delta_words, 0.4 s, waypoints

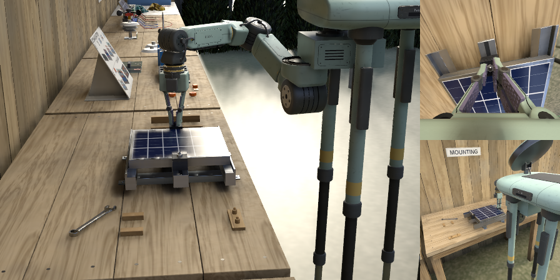R -113 493 1754, 0 100 0, 99 0 -12, 11. Base. Camera 599, 0 31 95, 100 1 0

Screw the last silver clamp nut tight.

R right 0 tipaway 0 open 10 B500500500
